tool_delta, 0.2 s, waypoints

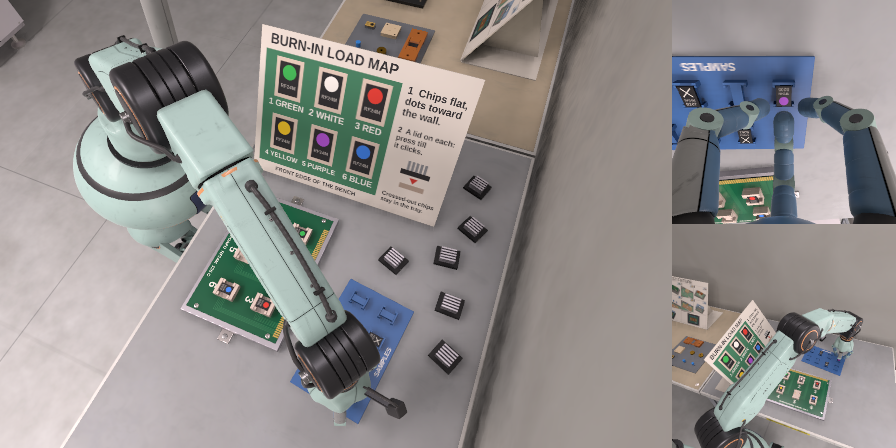R -21 745 97, -2 100 -1, -86 -2 -50, 22, tips 0 -24 146, 21 12 147, 8 -4 131. Camera 790, -3 88 47, 100 4 0

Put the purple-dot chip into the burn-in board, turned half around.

R500499500500501500500t500500500i500500500m500500500
